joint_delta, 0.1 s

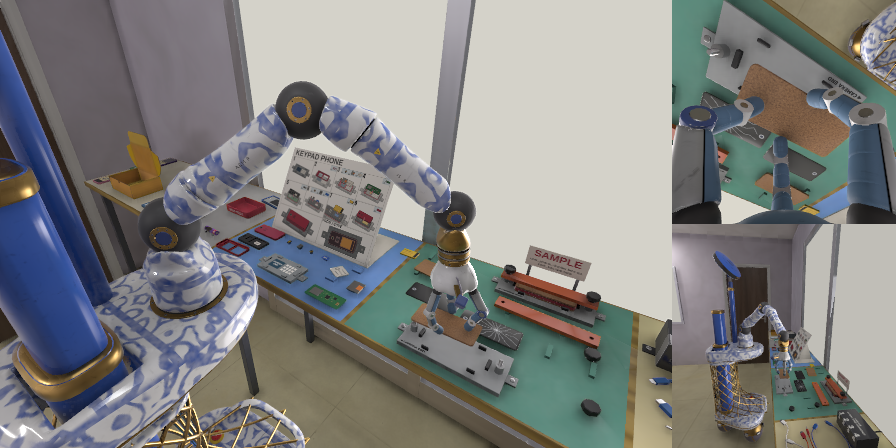R joints 46 48 -18 84 12 45 -153, 346 -489 82, -1 -13 -99, 6 99 -13, 56, tips 0 -32 145, 35 14 147, -35 15 146. Torso joints 544. Base. Camera -240 -610 623, 71 51 -48, 57 -82 -3

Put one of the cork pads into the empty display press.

R518519504463500524491485t500500500i489499498m512499498 B500500500
